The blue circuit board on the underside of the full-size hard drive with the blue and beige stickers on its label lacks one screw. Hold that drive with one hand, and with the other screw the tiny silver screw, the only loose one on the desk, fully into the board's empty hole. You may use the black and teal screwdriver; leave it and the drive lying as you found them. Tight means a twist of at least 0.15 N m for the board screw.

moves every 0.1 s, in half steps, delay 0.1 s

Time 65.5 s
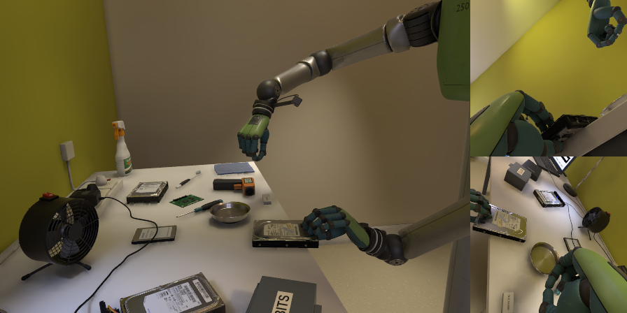C514 R514560479500600500446500416000t517537606i519552608m507544568r490541561l479540555e578490562 L537589423402519489519598501014t516472627i522443624m505443622r486445620l472440609e633546387

L503494499t502465488m501512493r504514493
L503482499502500496500
L502464501492502499500m502511494r502513493
L500450500478504500500t500465488r500513494
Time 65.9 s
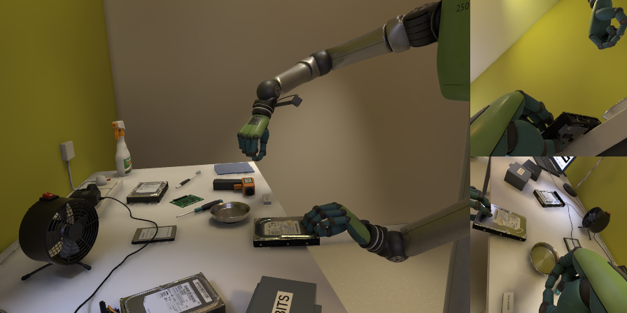C514 R514560479500600500446500416000t517537606i519552608m507544568r490541561l479540555e578490562 L538586423403520489520598500012t518471627i522443624m505445621r490447619l472440609e634546384

L499456502466506499500t499465488r500513494
L501470503457506499500
L502480501452506501500t497466488
L500482500451508503500r504508496
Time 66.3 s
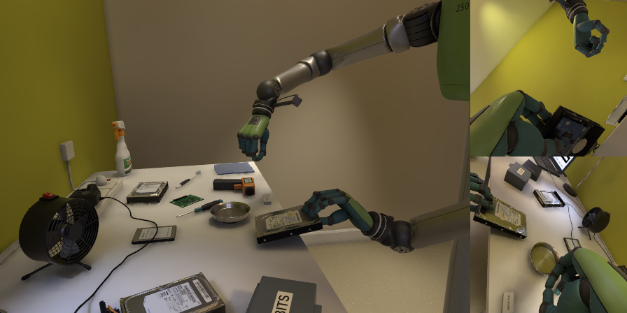C514 R514560479500600500446500416000t517537606i519552608m507544568r490541561l479540555e578490562 L538578423402518488521594472012t519471627i522443624m503447620r486452618l471441609e634542371

L502484501451510503500t496466488m501508495r504507496
L502484501453508504500t495466488m501509494r503506496
L500488500453508504500r501506495
L500488500451510503500t494467488r501505495
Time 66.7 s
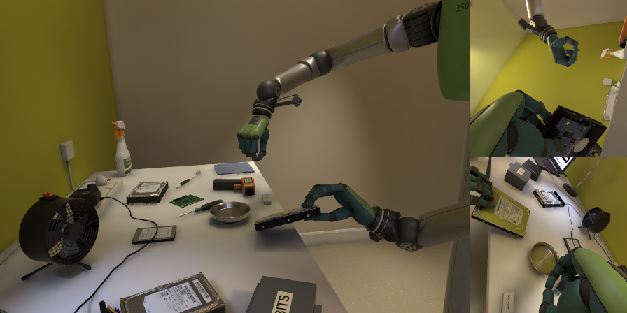C514 R514560479500600500446500416000t517537606i519552608m507544568r490541561l479540555e578490562 L538575423401512488517577438011t519471627i522443624m502447620r489451619l472441609e633537361

L502490501451510503500t493467488r500504496
L502490501453510504500r500503496
L500490500452510506500t492467488m503510494r499503497
L500494500452510506500r499504498
